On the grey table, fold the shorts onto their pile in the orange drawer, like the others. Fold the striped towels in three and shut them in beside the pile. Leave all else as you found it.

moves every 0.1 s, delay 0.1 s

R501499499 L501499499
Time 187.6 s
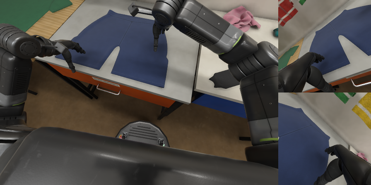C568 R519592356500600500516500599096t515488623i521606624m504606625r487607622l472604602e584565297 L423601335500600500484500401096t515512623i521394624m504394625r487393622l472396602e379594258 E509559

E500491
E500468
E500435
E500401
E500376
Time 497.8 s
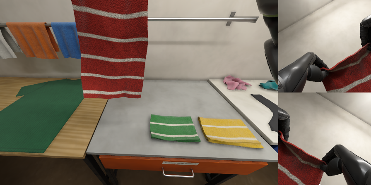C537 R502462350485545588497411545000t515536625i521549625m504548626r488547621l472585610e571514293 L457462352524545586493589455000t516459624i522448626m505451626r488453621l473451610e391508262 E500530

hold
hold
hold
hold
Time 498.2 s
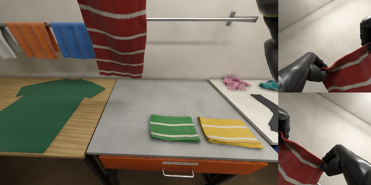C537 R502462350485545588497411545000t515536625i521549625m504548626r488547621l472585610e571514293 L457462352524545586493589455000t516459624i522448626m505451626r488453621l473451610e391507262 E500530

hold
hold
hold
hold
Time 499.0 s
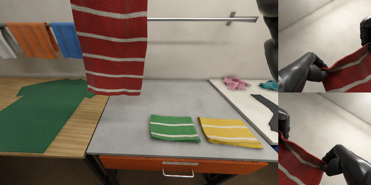C537 R502462350485545588497411545000t515536625i521549625m504548626r488547621l472585610e571514293 L457462352524545586493589455000t516459624i522448626m505451626r488453621l473451610e391508262 E500530

hold
hold
hold
hold
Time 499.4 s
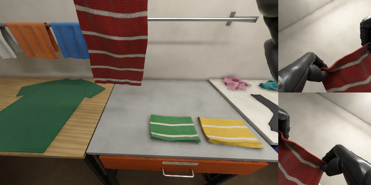C537 R502462350485545588497411545000t515536625i521549625m504548626r488547621l472585610e571514293 L457462352524545586493589455000t516459624i522448626m505451626r488453621l473451610e391508262 E500530

hold
hold
hold
hold
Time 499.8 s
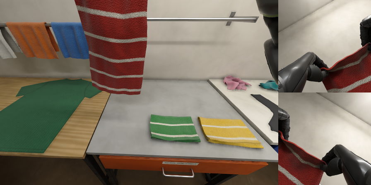C537 R502462350485545588497411545000t515536625i521549625m504548626r488547621l472585610e571514293 L457462352524545586493589455000t516459624i522448626m505451626r488453621l473451610e391508262 E500530

hold
hold
hold
hold
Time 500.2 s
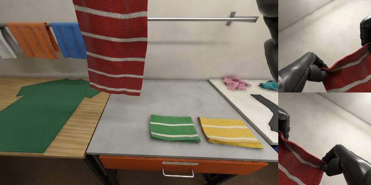C537 R502462350485545588497411545000t515536625i521549625m504548626r488547621l472585610e571514293 L457462352524545586493589455000t516459624i522448626m505451626r488453621l473451610e391507262 E500530

hold
hold
hold
hold
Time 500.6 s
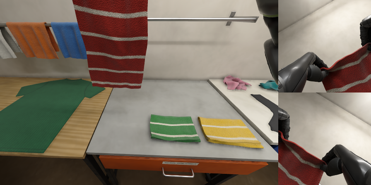C537 R502462350485545588497411545000t515536625i521549625m504548626r488547621l472585610e571514293 L457462352524545586493589455000t516459624i522448626m505451626r488453621l473451610e391507262 E500530

hold
R501500500 L501500500
R502501503 L501501503
R502503508499500500500 L501503507
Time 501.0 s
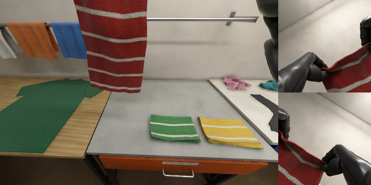C537 R502462350485545588497411545000t515536625i521549625m504548626r488547621l472585610e571514293 L457462352524545586493589455000t516459624i522448626m505451626r488453621l473451610e391508263 E500530

R502505512 L502505511
R502508515 L502508515499500500500
R503510517 L502509518
R503511520499500501500 L502510521
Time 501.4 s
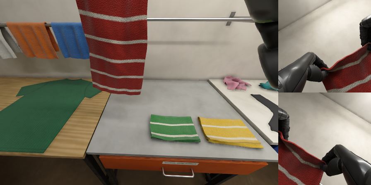C537 R502465355485546588497411546000t515536625i521549625m504548626r488547621l472585610e571516294 L457465357524546586493589455000t516459624i522448626m505451626r488453621l473451610e391509265 E500530

R503512523 L502512523499500501500
R502514525499500500500e500509505 L501514524
R503516526 L502516526499500500500e506505512
R503517527499500500500 L502517527e507505513
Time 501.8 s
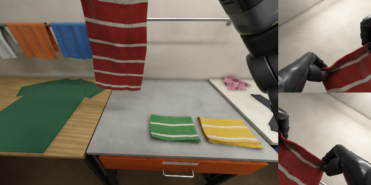C537 R503471365485547587497412547000t515536625i521549625m504548626r488547621l472585610e571520297 L457470367524547585492588453000t516459624i522448626m505451626r488453621l473451610e393511270 E500530

R503518527 L502517527499500500500e508506514
R503519528499500501500 L502519528e508507515
R502520527499500501500 L502521528499500500500
R502520526499500500500 L502521526499500500500
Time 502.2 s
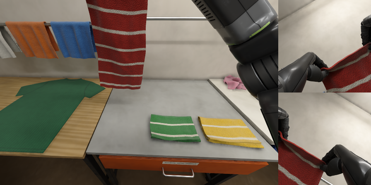C537 R504478376485549586498413549000t515536625i521549625m504548626r488547621l472585610e570525299 L458478379524548584493587452000t516459624i522448626m505451626r488453621l473451610e396513275 E500530

R502522525498500500500 L501521524498500500500
R503522522 L501521522
R503522520499500500500 L502522521499500500500
R503523518499500500500 L502523518499500500500
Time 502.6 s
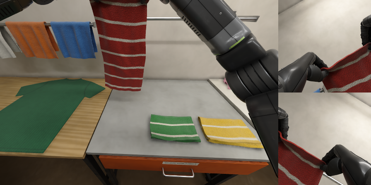C537 R504488387485550585498414551000t515536625i521549625m504548626r488547621l472585610e569531301 L458488390524550583492586450000t516459624i522448626m505451626r488453621l473451610e399517281 E500530

R502523516498500500500 L501523515498500500500
R502523511e502512503 L501522511
R502522507499500501500e504510502 L501522507498500500500e500508505
R502523502498500501500 L501523502e497508503
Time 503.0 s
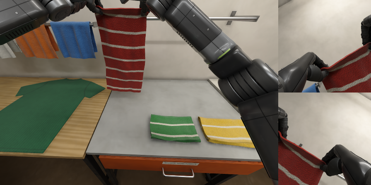C537 R504498394485552584497415553000t515536625i521549625m504548626r488547621l472585610e569536303 L458498397524552582492585448000t516459624i522448626m505451626r488453621l473451610e400522285 E500530

R501522498498500500500 L501521497498500500500e494511502
R501522493498500500500 L501522493i497526487e491512500
R501520489498500500500 L500521489498500501500e489510497
R501520484497500500500 L500520484498500501500
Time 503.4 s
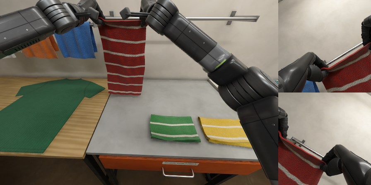C537 R504508394484554582498416555000t515536625i521549625m504548626r488547621l472585610e572541304 L458508397524554580493584446000t516459624i522448626m505451626r488453621l473451610e398526285 E500530

R500521480497500500500 L500520481497500500500
R500519478496500500500 L500519478496500500500
R500518476495499500500 L501519476495500501500
R500517473494500500500 L500518473494500501500
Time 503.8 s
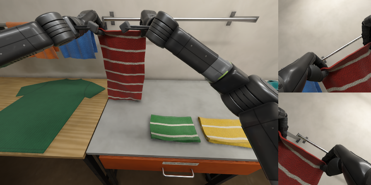C537 R504518387484558580498419558000t515536625i521549625m504548626r488547621l472585610e576547304 L458518390524558578492581442000t516459624i522448626m505451626r488453621l473451610e391530283 E500530

R500517472493500500500 L500517472493500500500e488498486
R500517471492500500500 L500516471492500500500e488496484
R500517470491500500500 L500516470491500501500e489497485
R499515470490500500500 L500515470490500501500
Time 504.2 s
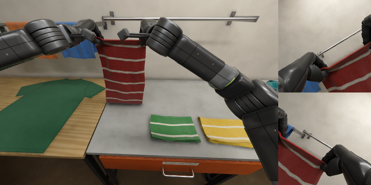C537 R504525376484565574498424565000t515536625i521549625m504548626r488547621l472585610e580549303 L457525378524565573492576435000t516459624i522448626m505451626r488453621l473451610e385531276 E500530

R499515470489500501500e504497498 L500515469489500501500
R500515469489500501500 L500515469489500501500
R500515468489500500500 L500515469489500501500
R500517469488500500500 L500517469488500500500
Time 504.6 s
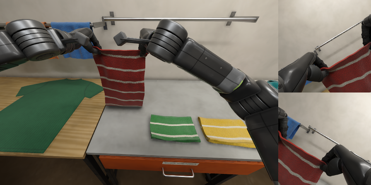C537 R503533363483575564499435576000t515536625i521549625m504548626r488547621l472585610e582549303 L457533366523575563491566425000t516459624i522448626m505451626r488453621l473451610e381530271 E500530

R499517470488500500500 L500517469488501500500
R499518470489500500500 L500518470489501501500
R500518470489500500500 L500518471489500501500
R500520472489500500500e500504501 L501519472489500501500
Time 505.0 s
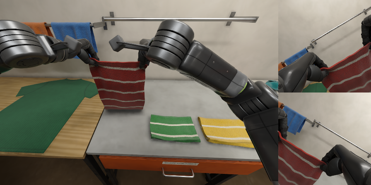C537 R502541350483584552500447585000t515535625i521548625m504548625r488547621l472585610e581551303 L456541353523584550491553415000t516459624i522448626m505451626r488453621l473451610e377532266 E500530

R500521473489500501500e500505501 L500521473489500501500e495501490
R500523475489500501500e501504500 L500523475489500501500
R500524476489500500500e505497498 L500524476489500501500
R501526478490500500500e510491496 L501526478490500500500
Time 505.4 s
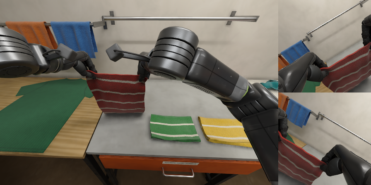C537 R502551339482591538500461592000t515535625i521548625m504548625r488547621l472585610e581552303 L455550341522591536490539408000t516458624i522448626m505451626r488453621l473451610e375532262 E500530

R501528480490500500500e512489495 L500528480490500500500
R500528482490500500500e511492496 L500528482491500501500
R500526484491500500500e506500498 L501527484491500501500
R501527486492499500500 L501528486491500501500
